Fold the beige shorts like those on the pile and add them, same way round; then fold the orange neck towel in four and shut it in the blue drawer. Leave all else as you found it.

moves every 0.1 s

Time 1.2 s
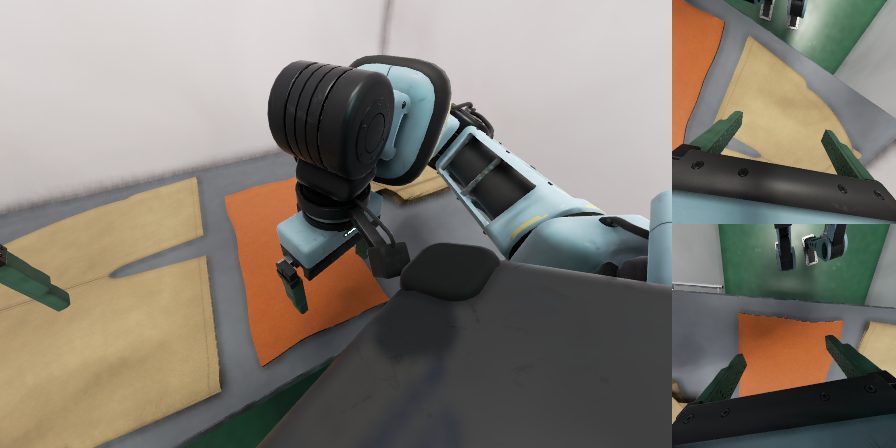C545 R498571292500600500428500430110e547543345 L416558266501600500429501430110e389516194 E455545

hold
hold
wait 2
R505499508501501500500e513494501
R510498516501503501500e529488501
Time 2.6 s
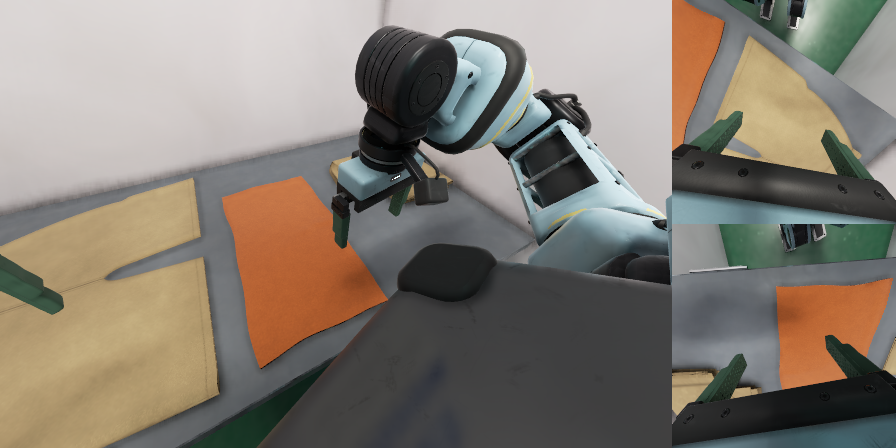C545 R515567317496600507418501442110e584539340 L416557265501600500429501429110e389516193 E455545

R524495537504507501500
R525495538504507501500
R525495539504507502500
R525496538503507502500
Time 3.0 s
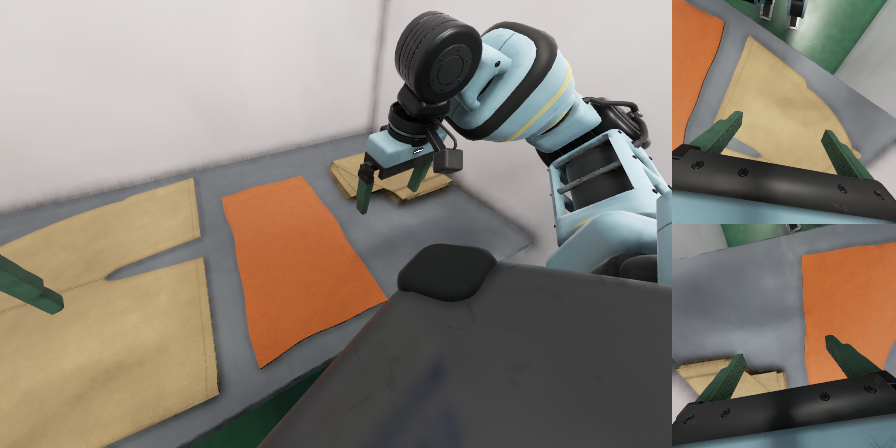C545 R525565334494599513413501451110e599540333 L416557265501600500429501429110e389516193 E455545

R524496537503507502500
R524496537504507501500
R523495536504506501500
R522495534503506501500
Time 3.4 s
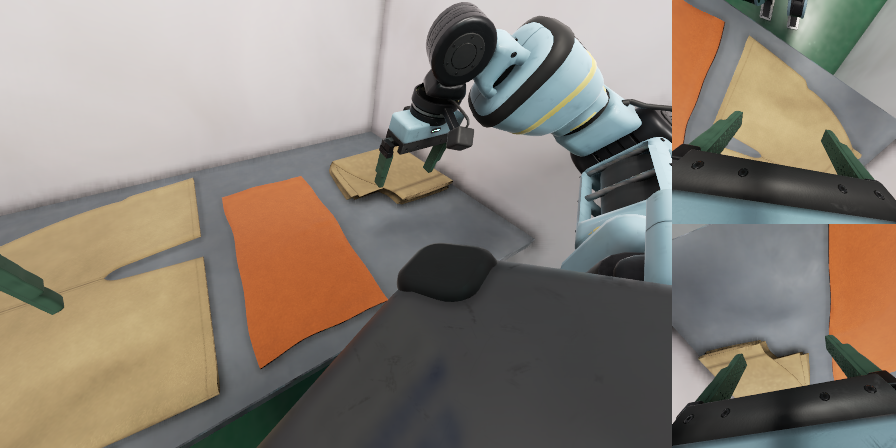C545 R536563349493598518408501460110e609540326 L416557265501600500429501429110e389516193 E455545

R521496532503506502500
R519497530503506502500
R517497527503505501500
R516497525503504501500
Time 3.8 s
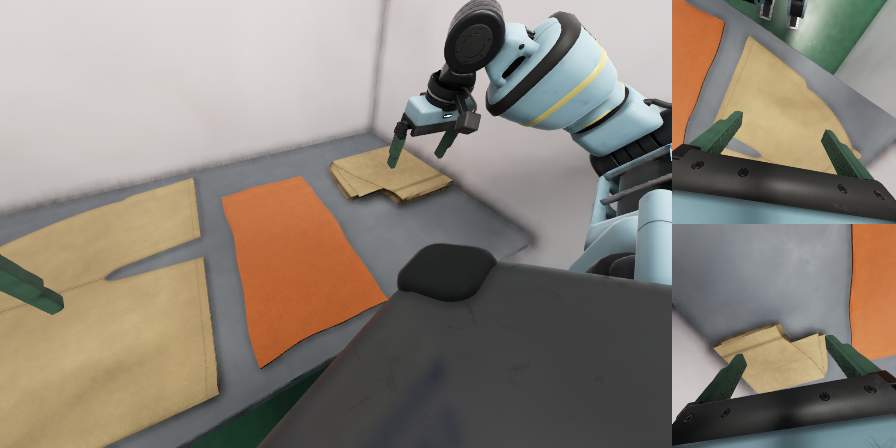C545 R544562362493597522405500468110e613539322 L416557265501600500429501429110e389516193 E455545

R514497521502504501500
R512497518502504500500
R507498511
hold
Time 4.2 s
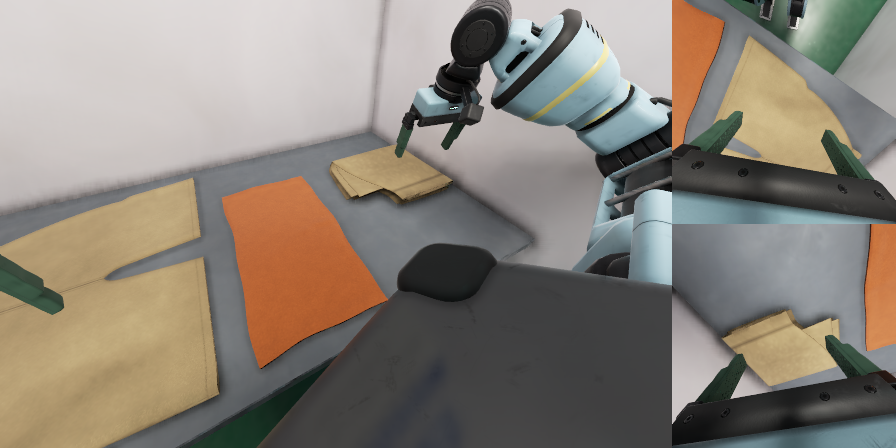C545 R549561370493597524404500472110e614539321 L416557265501600500429501429110e389516193 E455545

R500500500
hold
E498499
E481490
E452473
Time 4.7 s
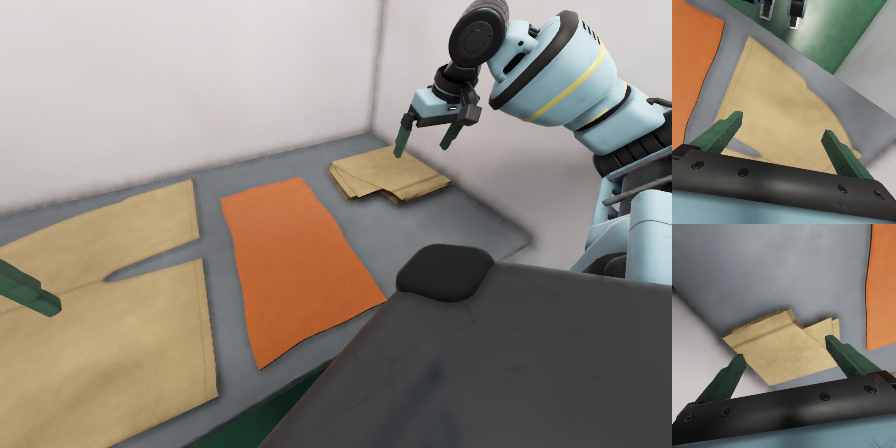C545 R547561371493597525404500471110e612539323 L415557264501600500430501428110e390516192 E454544

E419454
E397441
E392438
E407447
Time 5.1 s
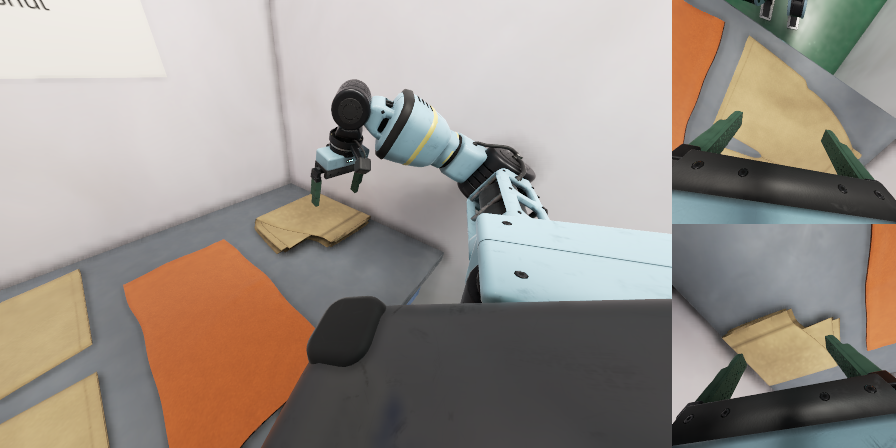C532 R490566376484597520422500437110e569544356 L408562228500600501462501407110e412521152 E432532

E439465
hold
hold
hold
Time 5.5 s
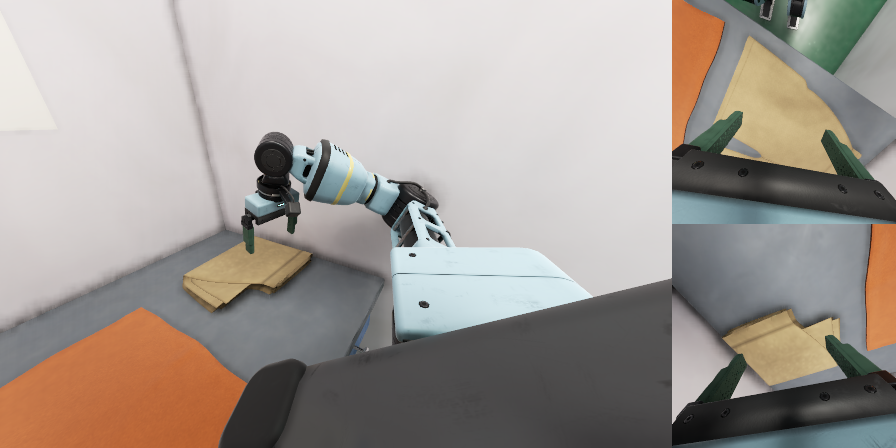C525 R460569371480597517437500422110e540547367 L410565208500600501482501402110e429524134 E420525

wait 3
E501500
E510500
E527500
E551500
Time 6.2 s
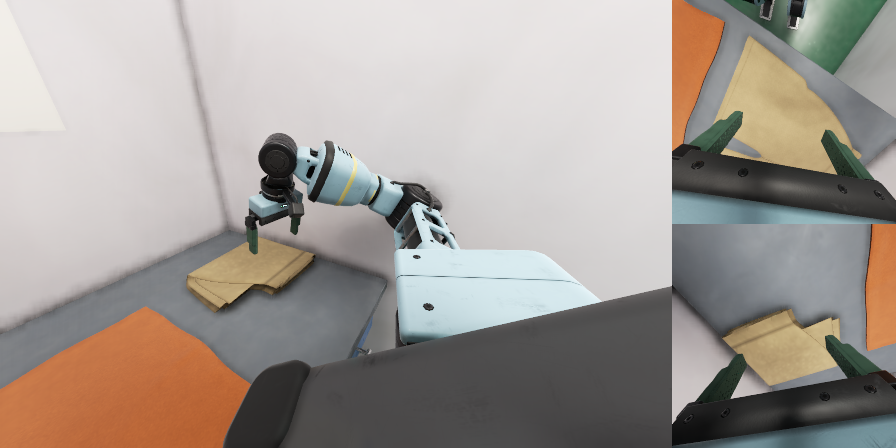C525 R464569372481597517434500425110e545547366 L409565211500600501479501402110e426524137 E422525

E578500
E604500
E626500
E645500
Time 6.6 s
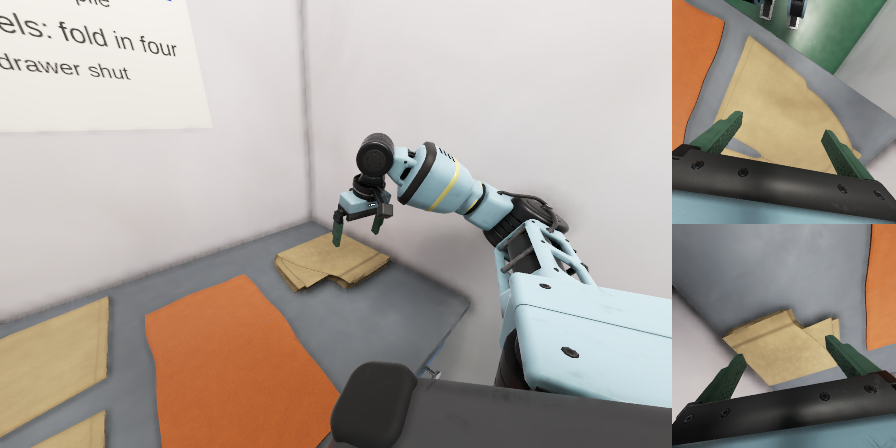C525 R523569374489597523410500456110e595547338 L410565247500600500443501418110e397524172 E445525

E660500
E672500
E677500
E679500
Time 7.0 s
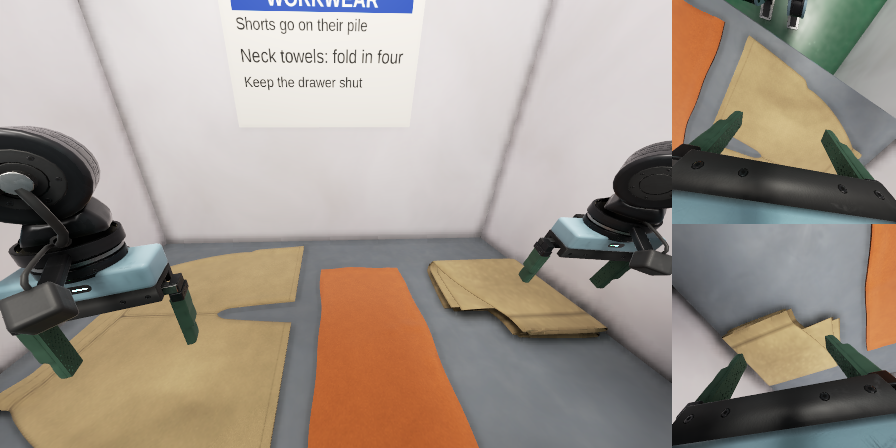C525 R614569322507597525403500525110e645547247 L446565300501600500403501476110e387524252 E486525

E674500
E666500
E653500
E634500
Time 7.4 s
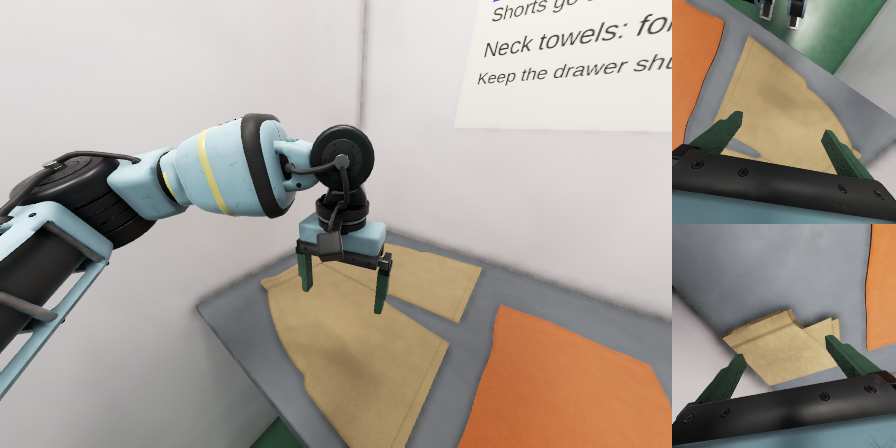C525 R649569221522597514445500583110e622547145 L509565317500600500411501546110e433524320 E528525

E613500
E587500
E560500
hold
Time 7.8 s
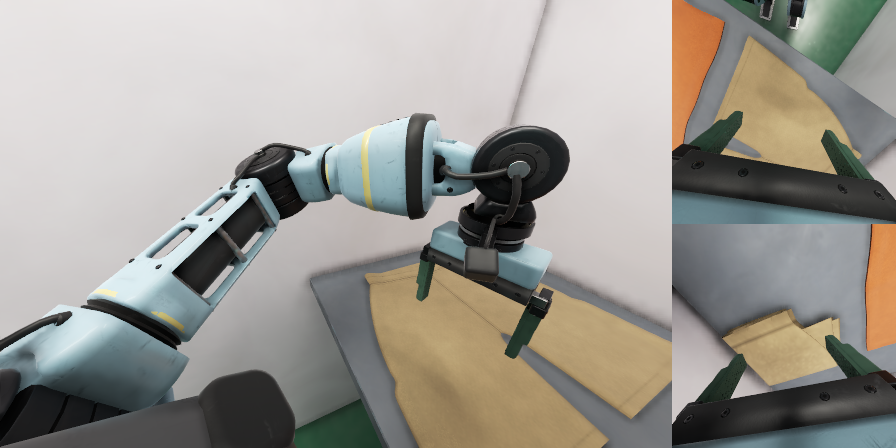C525 R633569159525597504484500599110e577547101 L546565304500600499439501579110e478524340 E552525

hold
hold
hold
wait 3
E496502
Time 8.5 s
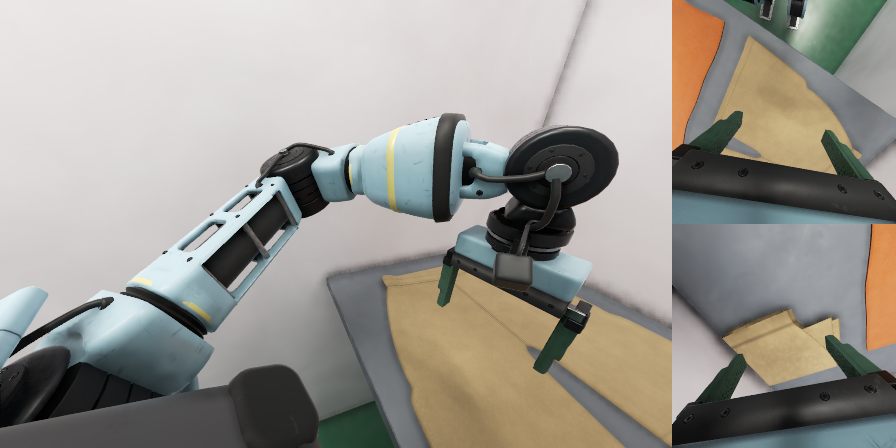C525 R630569152526597502489500599110e571547097 L550565302500600499443501582110e484524340 E555525

E478511
E447526
E413543
E386556
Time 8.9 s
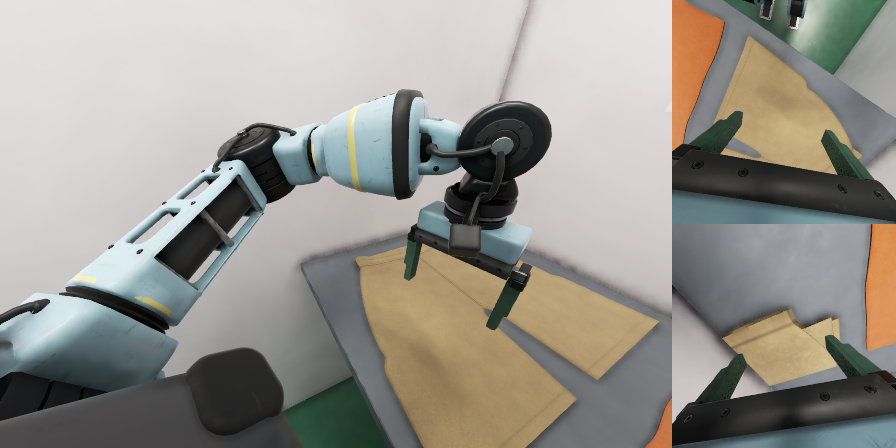C530 R641566177525597507472500596110e592545112 L536563310500600499429501571110e464522336 E545530

E374562
E377560
E398549
E432533
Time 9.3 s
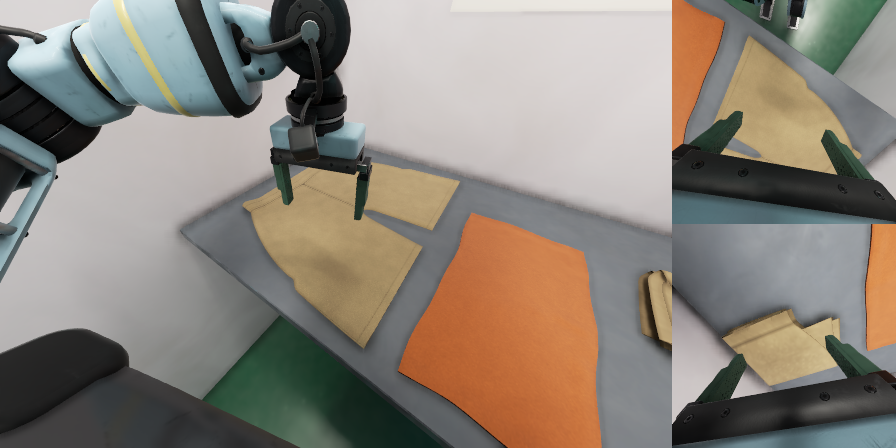C545 R647561256518597518428500570110e637539175 L490557319501600500404501526110e414516306 E515545

hold
hold
hold
hold
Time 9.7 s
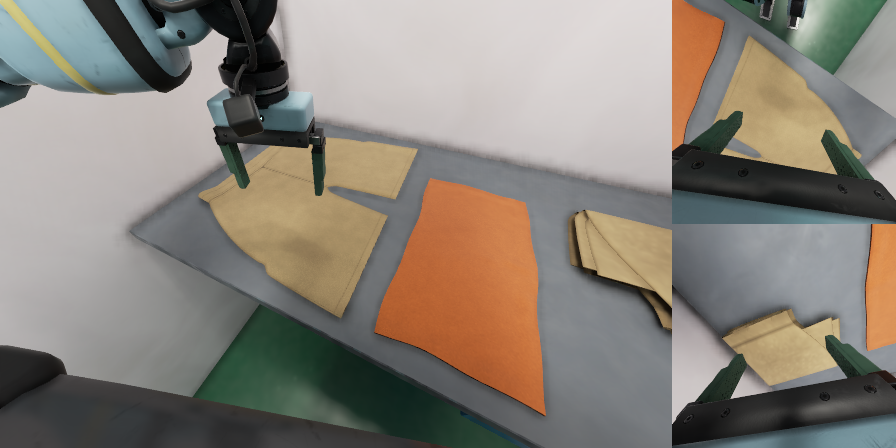C548 R642559274516597520420500560110e642538194 L478556318501600500401501514110e405515296 E508548

hold
hold
R493502507501499500460 L498502505501500500460
R486503514501498500460 L495503510502500500460
R482504518501497500460 L493505513502500500460
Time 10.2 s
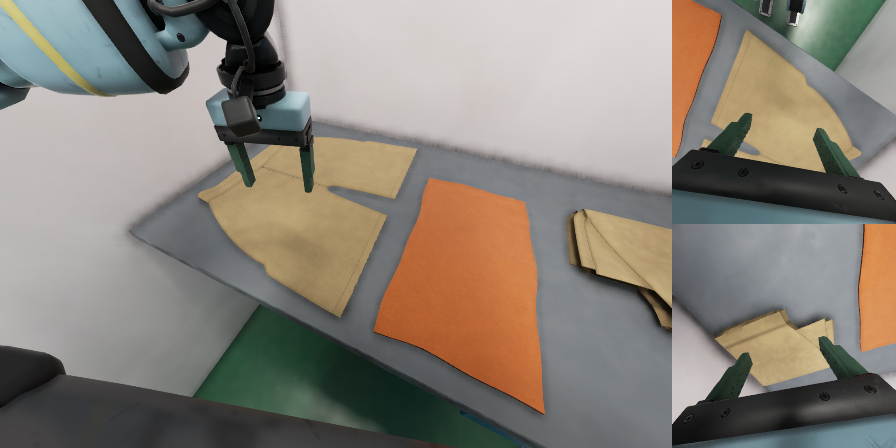C548 R638560278515596522419500559086e643538196 L477557321501600502401500514079e405515296 E508548

R481504519502497499467 L493505514502500500500
R479504521502497499500 L493505515502500499500
R477504523501497500500 L492506516503500499500
R475505525502496500500e500501527 L491507518503500500500
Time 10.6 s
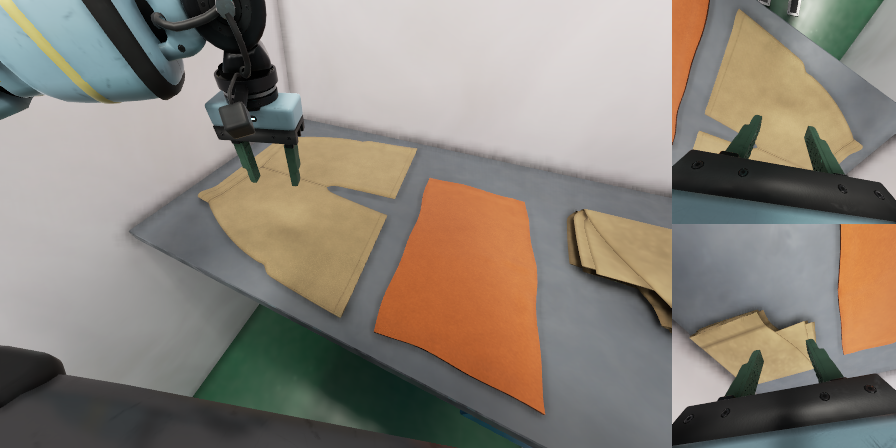C548 R629562288515596524416499555060e643539206 L474559328502600505401501514060e403518296 E508548

R474506526502496499500e500500526 L490507519504500500500
R472506528502496499500e498501530 L490507520504500500500
R471506530502496499500e496502534 L490508521504500500500
R470506531503495499500 L489507522504500499500
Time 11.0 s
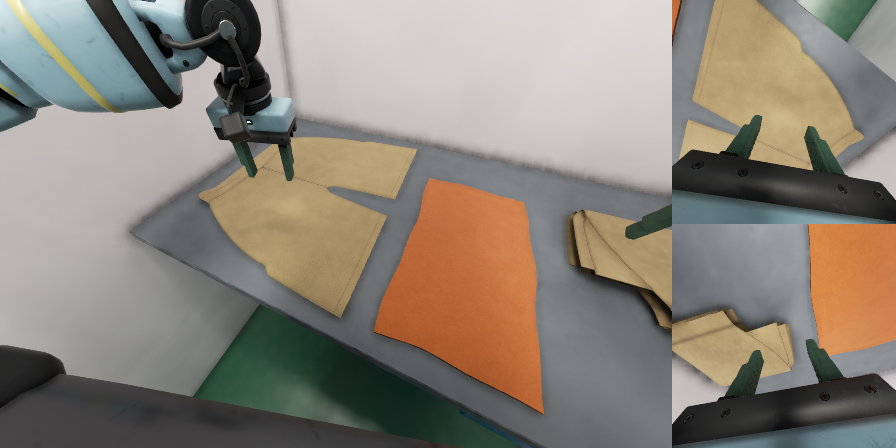C548 R616565302515595529413499549060e641541222 L469563338502599511401500514060e400520296 E508548

R468506532503495500500 L489507523504499499500
R467507533503495500500 L488508524504499499500
R466507534502495499500 L488509524504500500500
R465508535502495499500 L488509525505500500500
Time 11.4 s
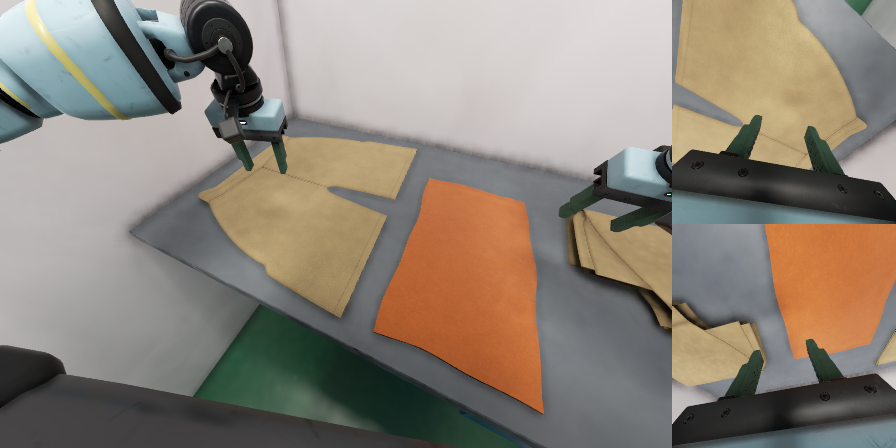C548 R603568315514594532410499543060e637542235 L464566347503599516401500514060e399523296 E508548

R465507535503495499500 L488508525505500500500
R465507535503495499500 L488508525505500499500e498503500
R465507535503495499500 L488508525504500499500
R465507535503494499500 L487508526504500499500
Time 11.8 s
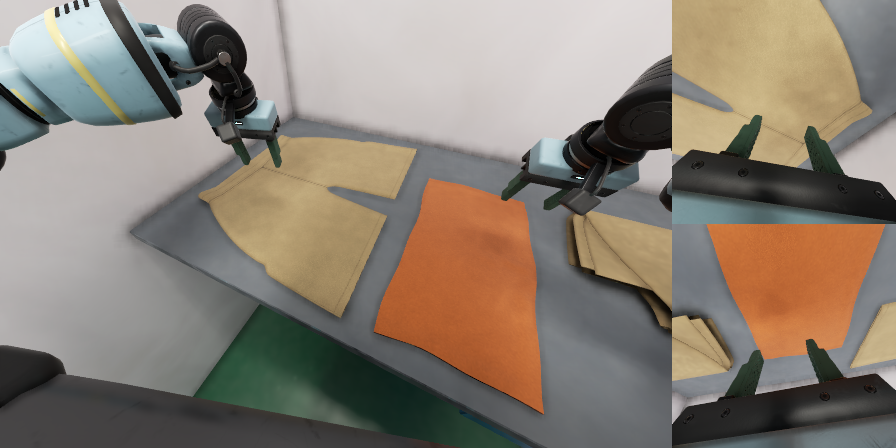C548 R588571330513592537407498536060e629545252 L459570358504597522401500514060e398525296 E508548

R465507535503494499500e477501530 L488509525505500500500
R466507534503495499500 L488508524505500500500
R466506534503495499500 L488508524505500499500
R467507533503495499500 L488508524504499499500
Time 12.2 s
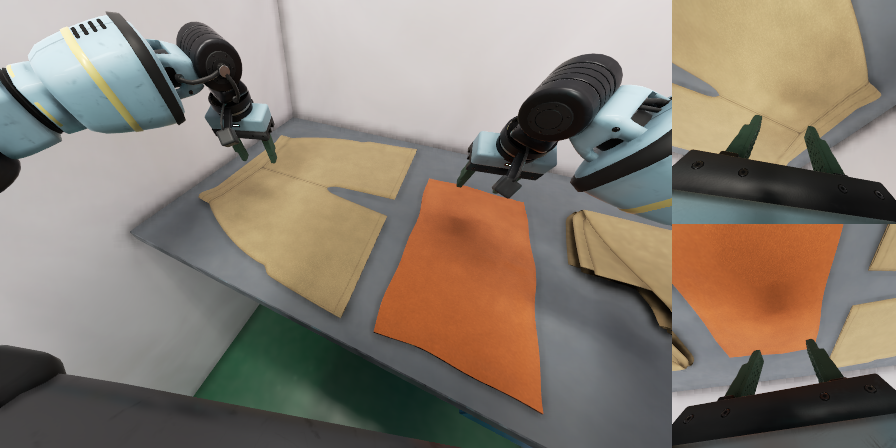C548 R573575345511591541404499528060e617546265 L454574369504596529401500513060e398528297 E508548

R468506532503495499500 L489507523504499500500
R470506530503495499500 L490507522504500500500
R470505529503496499500 L490507521504500499500
R472505528503496499500e472498518 L490506520504500499500
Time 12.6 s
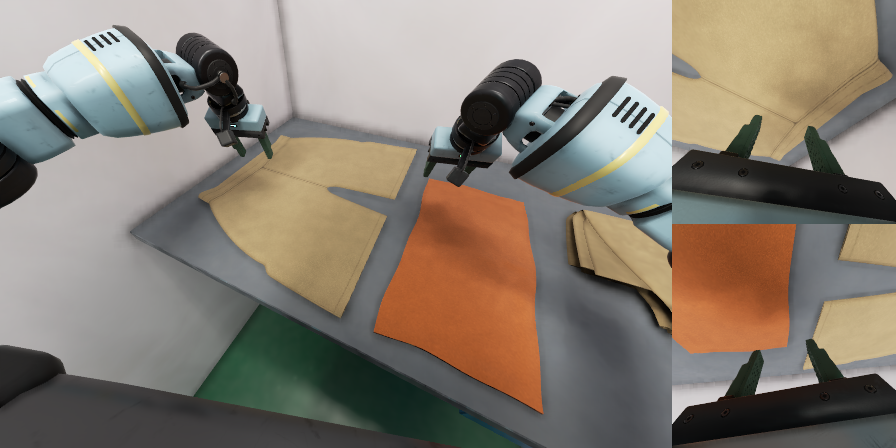C548 R560577358509589545402499522060e604547276 L449577378505594534401500513060e400530298 E508548

R473505527503496500500e473498516 L491507520504500500500
R475505526502496500500e473498514 L492506518504500500500
R477505524502496499500 L492505517503500500500
R479503522502497499500 L492504516503500500500
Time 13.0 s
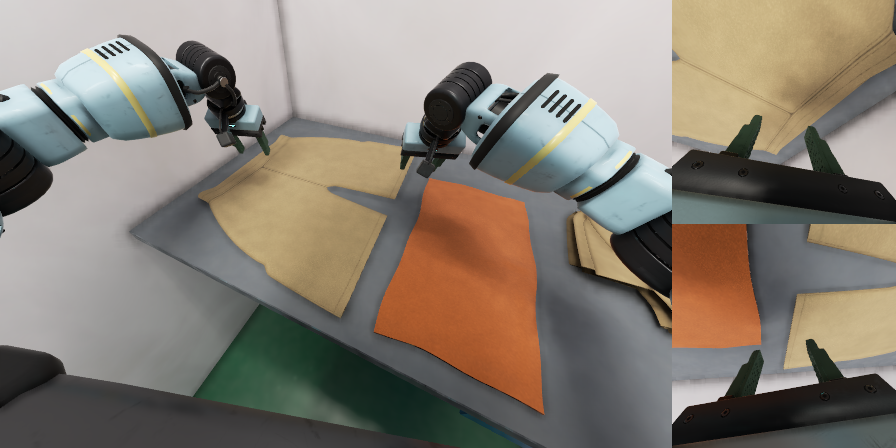C548 R549579369508588548401500516060e592545282 L446579386505592539401500513060e402532299 E508548

R480503520502497500500 L493505514503500500500
R482503518502497500500 L494505513503500499500
R485503515 L494503511
R491501509501499499500 L496502506501500500500
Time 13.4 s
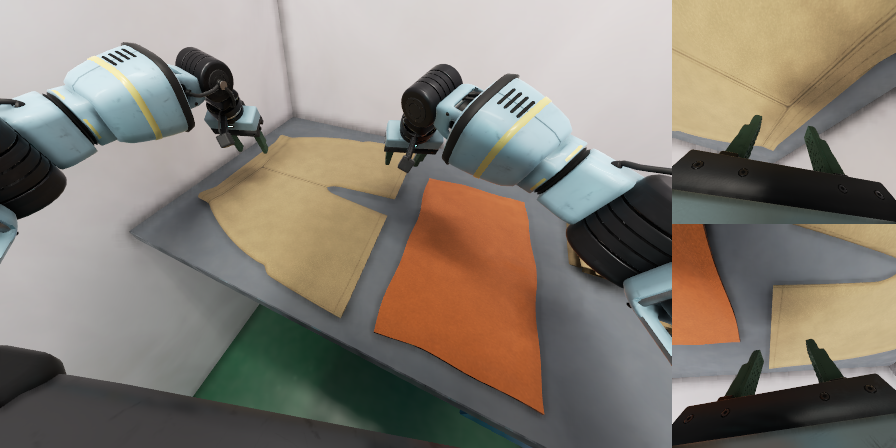C548 R542581376506587549401500513060e581545286 L443581391506591541401500513060e404534300 E508548

R497500503 L499501502
hold
hold
R500500500 B501500500
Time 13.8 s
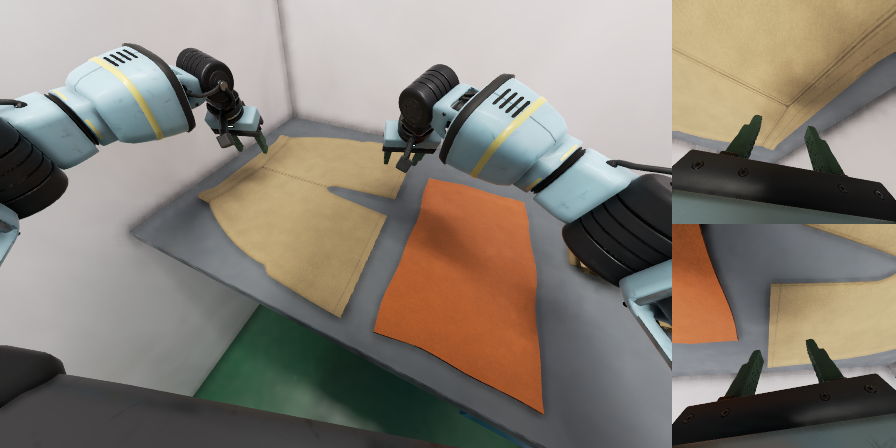C548 R542581376507586550401500513060e580545286 L443581391505591542401500513060e404534300 E508548

B508499500
B520497500
B535495500
B548493500
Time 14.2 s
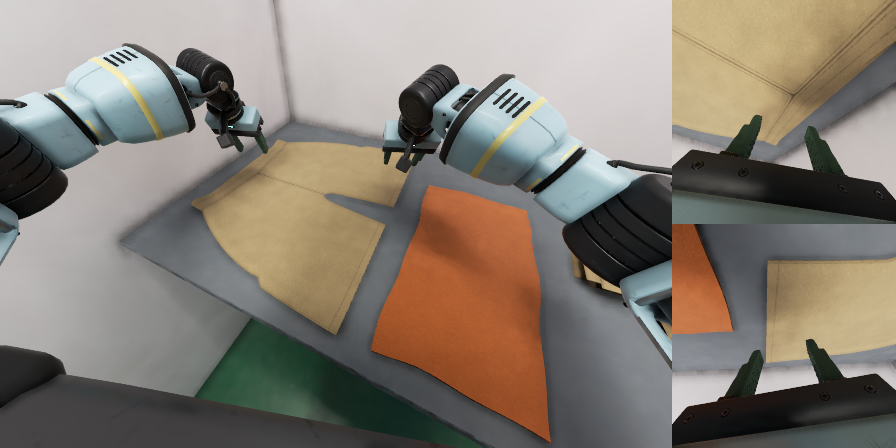C548 R542580377507586550401500513060e580545284 L443581392505591542401500513060e403535298 E508548

B556492500
B559492499
B559492499
B553492500
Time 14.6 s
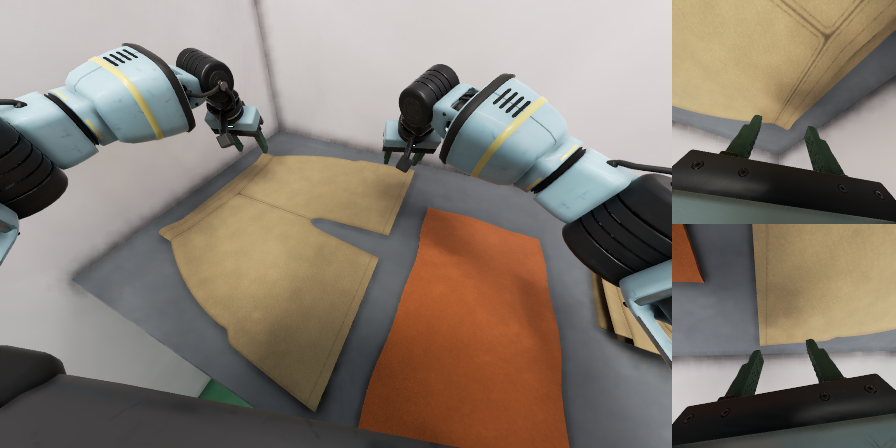C548 R542581376507587550401500513060e579545283 L443581391505591542401500513060e403534297 E508548

B545493500
B533495500
B518498500
hold
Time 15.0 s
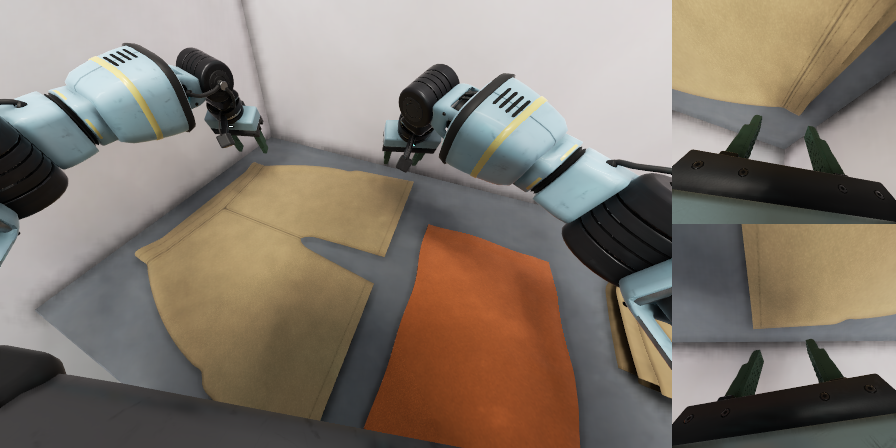C549 R542581376506587549401500513060e580545285 L443582391505591541401500513060e404534299 E508548

hold
hold
hold
hold
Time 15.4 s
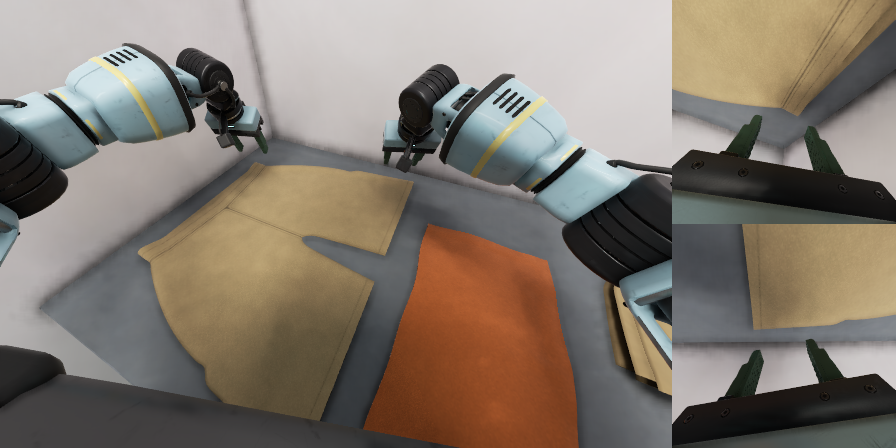C548 R542581376507587550401500513060e580545286 L443581391505591542401500513060e404534300 E508548

hold
hold
hold
hold
R501507502500501500500 L501506502
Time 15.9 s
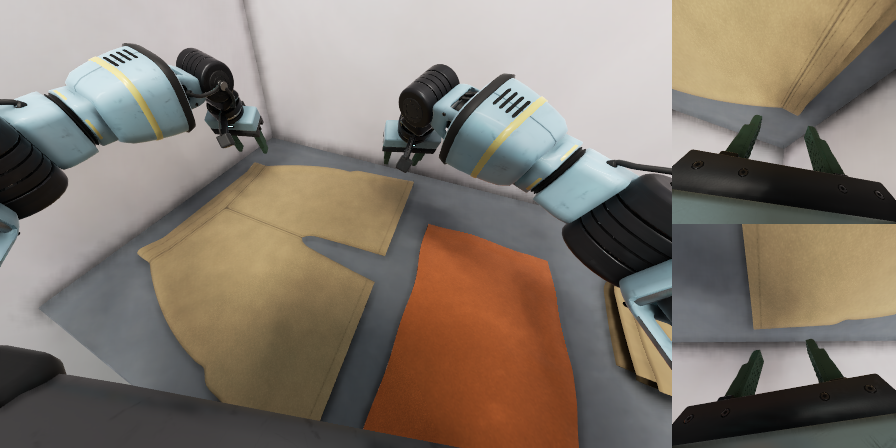C548 R542580376507587550401500513060e580545286 L443581391505591542401500513060e404534300 E508548

R501513505500503500500 L502513505
R502520507500504500500 L504520507
R502522508500504500500 L504522508
R503524508500505500500 L504523508
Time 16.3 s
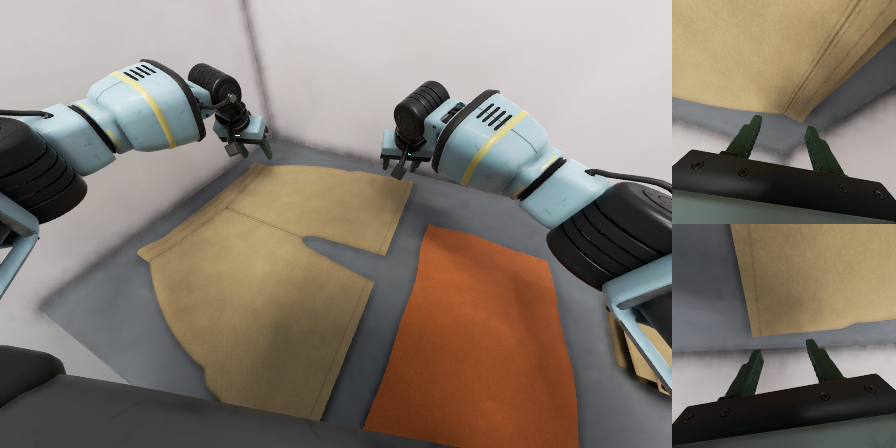C548 R543588379509587549402500518060e577549286 L444589394505591541401500513060e407538302 E508548

R502522508500505500500 L504521508
R501520507500504500500 L503520506
R501516505500503500500 L503515505
R501509503 L502509503
